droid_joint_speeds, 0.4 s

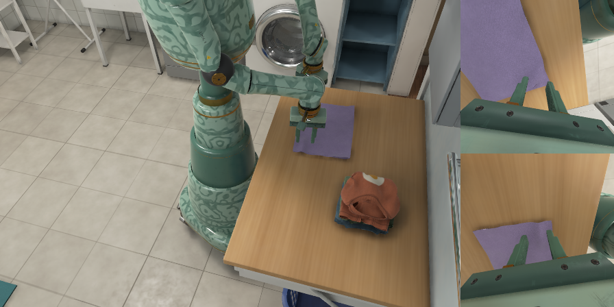R joints 9 -5 -20 65 153 89 79, 344 -107 858, -1 0 -100, -99 -12 1, 38. L joints 41 20 -96 71 65 -66 -40, 327 118 859, 0 -1 -100, -83 56 -1, 36. Torso joints 594. Base. Camera 405 -1047 1790, -23 64 -73, 96 27 -6

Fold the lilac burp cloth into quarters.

[0.01, 0.00, 0.03, 0.22, -0.12, 0.30, -0.43, 0.65, 0.04, 0.09, 0.09, 0.28, 0.03, -0.23, 0.61, 0.67, 0.000, 0.000, 0.000, 0.000]
